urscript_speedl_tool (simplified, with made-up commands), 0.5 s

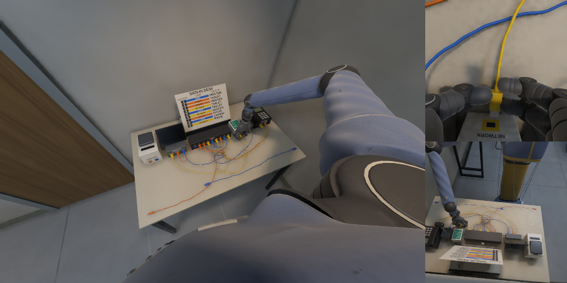R 233 914 744, -2 100 -1, -91 -2 -42, 7, tips 0 -16 158, 15 11 158, -15 16 159. Base. Camera 938, 0 79 61, 100 0 0

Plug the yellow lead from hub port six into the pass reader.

speedl(in_tool([-0.015, -0.003, 0.003, -0.02, 0.00, 0.00]), a=5)
rq_move(255)
set_thumb([0.000, 0.000, 0.000])
set_index([0.000, 0.000, 0.000])
set_middle([0.000, 0.000, 0.000])
set_base([0.000, 0.000, 0.000])
